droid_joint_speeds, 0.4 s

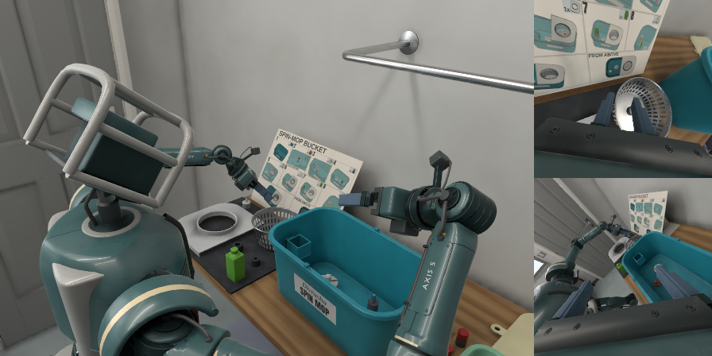R joints 82 52 -39 85 -49 91 -13, 461 -202 416, 3 89 -46, 89 -23 -39, 110. L joints 78 77 -81 95 -74 45 -8, 551 364 143, 58 -43 -69, -38 -89 24, 31. Torso joints 362. Base. Camera -22 -684 810, 43 78 -45, 87 -48 -2

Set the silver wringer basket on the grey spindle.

[0.00, 0.00, 0.00, 0.00, 0.00, 0.00, 0.00, 0.00, -0.17, -0.12, -0.05, -0.11, -0.01, -0.20, -0.09, 0.72, 0.000, 0.000, 0.000, 0.000]
